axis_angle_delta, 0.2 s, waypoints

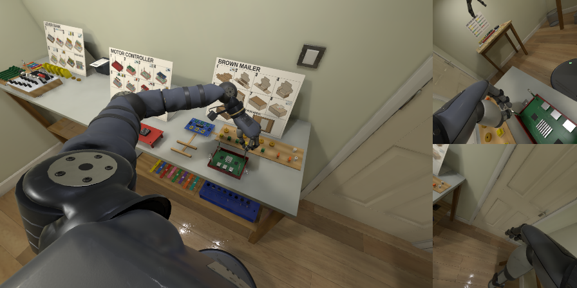R 357 -452 331, 0 0 -100, 100 0 0, 96, tips 15 -12 123, 21 106 124, 4 106 125, -13 107 122, -28 104 102. L 501 208 112, 0 -8 -100, 3 100 -8, 2, tips 15 -38 124, 24 -53 125, 6 -57 125, -10 -42 56, -22 -41 51. Base. Head 38 50. Camera 110 47 621, 50 40 -77, 62 -78 0

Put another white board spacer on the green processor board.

right position: 0.0 0.0 0.0
left position: 0.0 0.0 -1.0; gripper: 0.0; thumb: 0.1 -1.0 -0.3; index: -0.2 0.4 -0.1; middle: 0.0 0.6 -0.3; ring: 0.0 0.0 0.0; little: 0.0 0.0 0.0
base: 0.0 0.0 0.0
head: -0.2 0.0
